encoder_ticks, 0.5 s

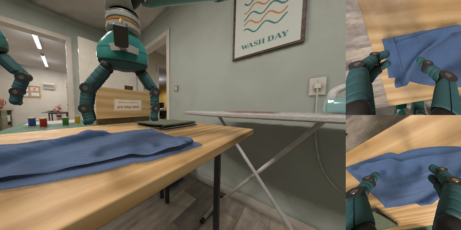R joints 152 49 -99 112 -66 72 173, 428 -6 97, 8 1 -100, -9 100 1, 103, tips 0 -60 147, 12 59 148, -12 61 148. L joints 149 88 -102 115 -76 81 -21, 508 258 129, 21 1 -98, 24 -97 4, 55, tips 0 36 145, 12 -36 147, -12 -35 146. Torso joints 321. Base. Camera 175 -28 109, 95 -30 -6, -30 -95 0
3782,2606,917,3322,1302,2866,4011,103,0,-60,147,12,59,148,-12,61,148,3747,3048,882,3353,1181,2971,1808,55,0,36,145,12,-36,147,-12,-35,146,321,0,0,2048

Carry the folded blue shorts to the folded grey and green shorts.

3817,2494,929,3266,1310,2846,4009,93,0,-50,146,12,53,148,-12,54,148,3720,3113,855,3427,1182,2954,1872,49,0,34,145,12,-33,147,-12,-32,146,321,0,0,2048
